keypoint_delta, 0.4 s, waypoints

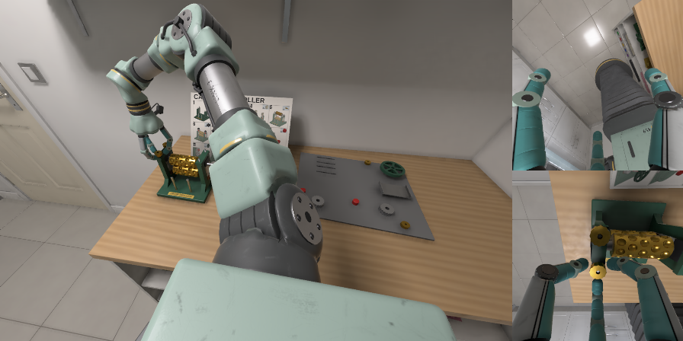R -339 416 552, 0 100 -1, 78 -1 -62, 32, tips 0 -24 146, 21 12 147, -21 12 146. L -422 148 -22, 0 100 0, 18 0 98, 142, tips 0 82 147, 71 -41 147, -71 -41 147. Base. Head -80 42. Camera 580, 0 67 74, 100 0 0

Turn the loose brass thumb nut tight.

R500500499491499444510500560t500501500i500499500m500500500 L500500500 B500500500 E500500
